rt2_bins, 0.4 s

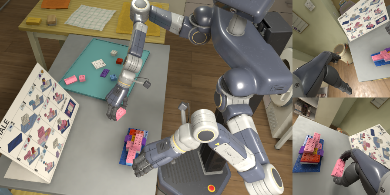R 486 50 107, 0 0 -100, 71 71 0, 58, tips 15 11 124, 24 83 125, 7 83 125, -10 43 56, -22 41 51. L 391 405 280, 0 0 -100, -100 0 0, 96, tips 15 12 123, 21 -106 124, 4 -106 125, -13 -107 122, -28 -104 102. Base. Camera 508 794 1034, -13 -66 -74, -99 13 5

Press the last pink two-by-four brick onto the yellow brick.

0 108 184 131 128 128 186 140 128 128 128 128 128 128 128 128 128 128 128 128 128 128 128 128 128 128 128 128 128 0 128 128 128 128 128 128 128 128 128 128 128 128 128 128 128 128 128 128
